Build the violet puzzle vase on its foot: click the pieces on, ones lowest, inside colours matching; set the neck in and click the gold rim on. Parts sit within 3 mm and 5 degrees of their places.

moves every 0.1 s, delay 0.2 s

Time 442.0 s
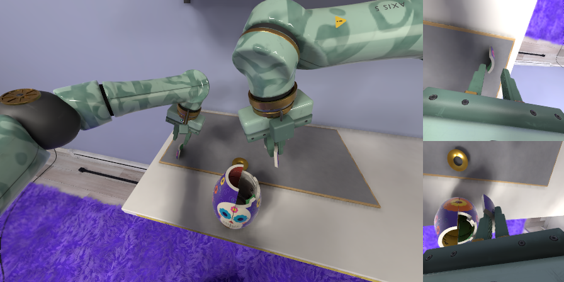C544 R531567301533594507593467518007e587511293 L467600344468594506408467522030e430541294

R485500491499486500500
R493501496 L501501499500500500500
hold
hold
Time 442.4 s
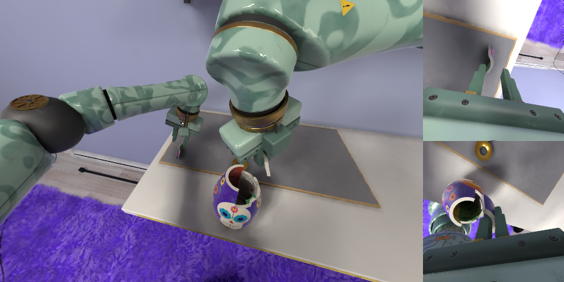C544 R522565294529594516583466545007e578507294 L466602346467594506407467518030e431543294

hold
R500509499501503501500 L499510501500498499500
R500518499503505502500 L498518502500495499500
R499525499 L495522503
R498526499 L494522502
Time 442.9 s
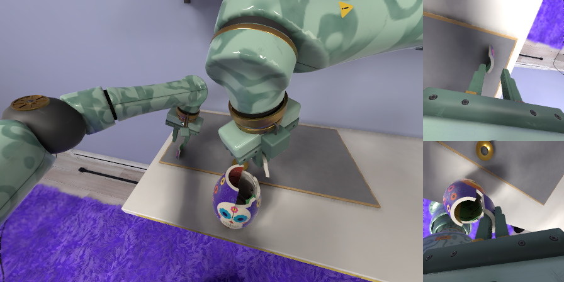C544 R522566294529594516584467543007e578508294 L466604346468595506407467517030e431544294

R498521498 L493519501
R498516498 L495515500
R499512498 L497510500
R499509499 L498506500
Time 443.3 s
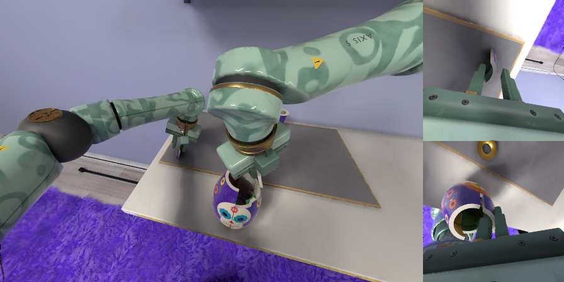C544 R522576294528594517585467540007e577514298 L463613347468595504406467514030e431550294

L499503499
L500502499
hold
hold
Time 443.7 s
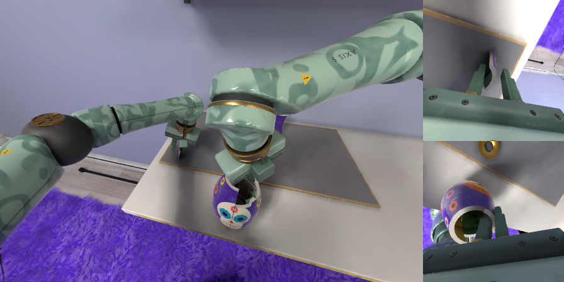C544 R521579294529594517585467540007e576516299 L462616347468595505406467514030e430552294

R500506500 L500500500500500500470
R501508500
R501508500
hold
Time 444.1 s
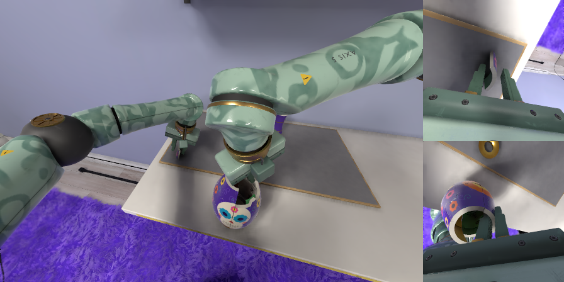C544 R521579294529594517585467540007e575516299 L462616347468595505406467514029e430552294

R501505501
R501502501
hold
R500502500
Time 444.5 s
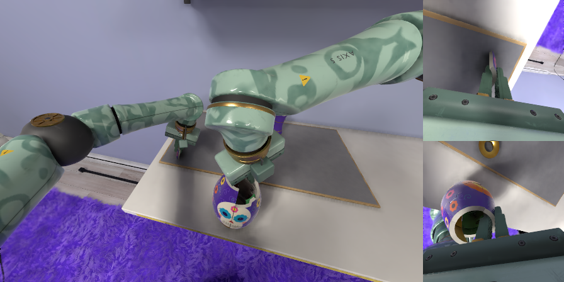C544 R521580294529594517585467540007e575516299 L462616347468595505406467514007e430552294

hold
hold
R500501500500500500500
hold
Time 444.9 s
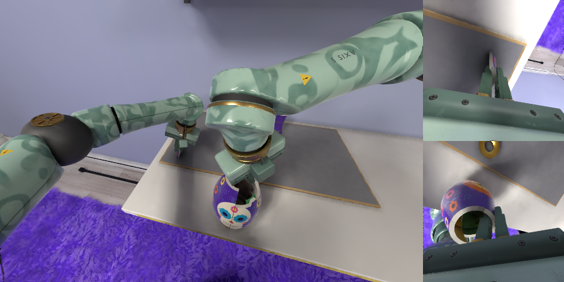C544 R521579294529594517585467540007e575516299 L462615347468595505406467514007e430552294

hold
hold
R500501500500500500523
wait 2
R500501499
L500501500
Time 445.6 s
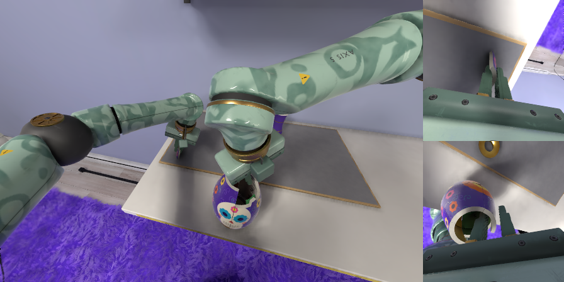C544 R521579294529594516585467541030e575516299 L462615347468595505406467514007e430552294

R498495498 L500495500
R496487498 L500487499
R494480496 L505476495499506494500
R493476495 L512467489497514486500
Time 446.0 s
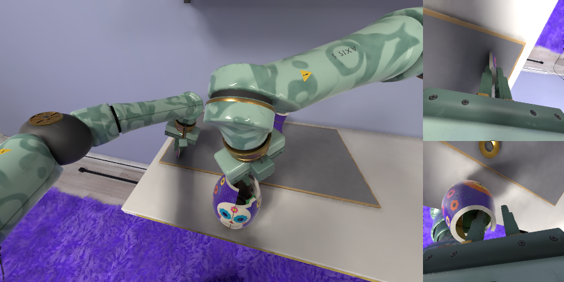C545 R520577293529594516585467541030e575515299 L462614347468595505406467514007e430551294

R496476502501500501500 L517466483494526484500
R503479512501501501500 L519468480493538486500
R513487524501502502500 L521471478493545490500
R520494533501504503540 L520474477494547493500
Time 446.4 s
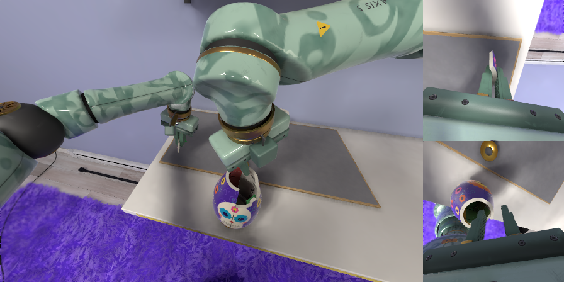C544 R519567294528594517586467540030e575509296 L468600342487599506411486542007e421546293

R523499537502506504540 L519476477495547496500
R523503537503507505534 L519476477497547498500
R523505537503507505500 L519476476498548500500
R523507537503506505500 L519478475499549501500e510495502
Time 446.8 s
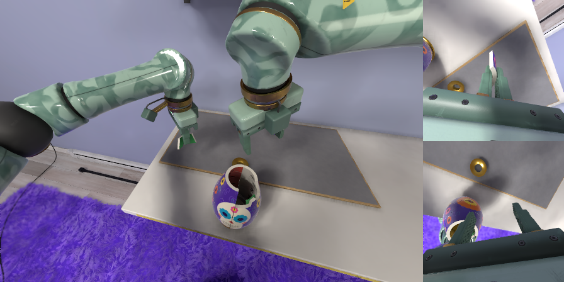C544 R527564308524596517590471533083e585508292 L476588332500600502459498591007e417544292

R524508538503506506500 L520479475500548500500e512497503
R524508538504507505500 L520480474500548500500e513495503
R523509537504507505500 L520481474500547500500e516493503
R523510537504507505500 L521481474500547500500e514486501
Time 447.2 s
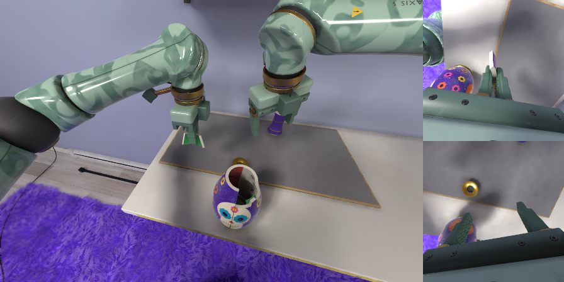C544 R538566325518597518595478523084e595514290 L485577322500600501531499595007e421543292

R523511537504507505500 L521483473500547500500e516480501
R523512537505507505500 L521484473500547500500e515479500
R523512538505507505500 L522486473500547499500e516483500
R523512538505507504500 L522487472500547498500e516489500
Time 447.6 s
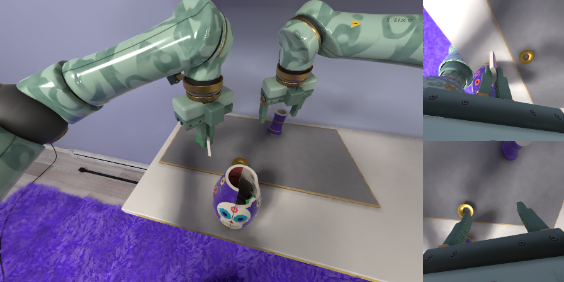C544 R548570342512597521598485512084e601520289 L494569310501600501586499550007e427538293

R523513538505507504500 L523489470500547495500e514495500
R523514537505507504500 L524492470498547492500e514505501
R522515537505507504500 L525496469496546489500e515513502
R522516537505506504500 L525499469494545488500e517518502
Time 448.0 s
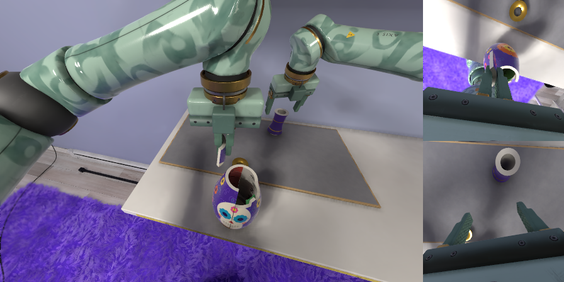C544 R558575359508596526600491501084e603526290 L505563298506600499598494480007e433534293

R520515534505506504500 L521502471492541489500e517516501
R517514529505506504500 L518505474491536491500e517516500
R512511522504504502500 L513506480492527493500e514511500
R508509515503503501500 L508506487494518496500e508503500
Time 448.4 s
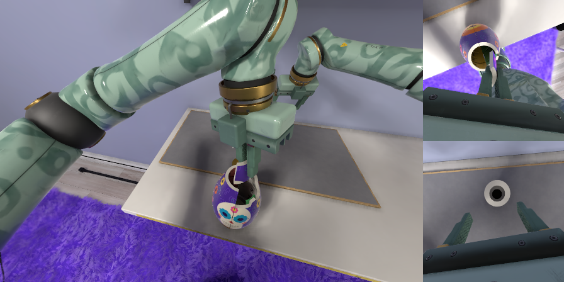C544 R568581374505595531600498491084e601532293 L515563285516597482564476427007e441542294

R504505508 L503504493497509498500e503498499
hold
hold
R499502499
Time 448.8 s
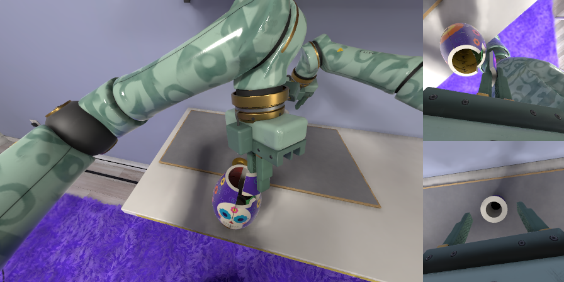C545 R571584379504594534599500487084e599535294 L518565280515594471544467416007e445546294

hold
hold
R499501496 L498511499500501501500
R498504495 L497522499500502502500
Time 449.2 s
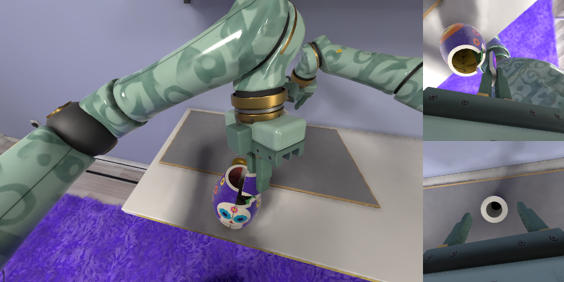C544 R571585379505594534599500487084e599535294 L518565280515594471544467416007e445546294

R499511499 L497528500
R500519503 L498527501501501500500
R501523506 L499522501
R501524507 L499516501
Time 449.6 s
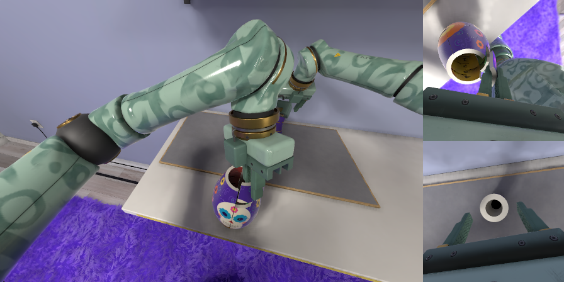C544 R570588379505594534599500487084e600536294 L517574281513595470543468416007e444551294

R500518506 L499511501
R500511503 L499509500
hold
L499504500
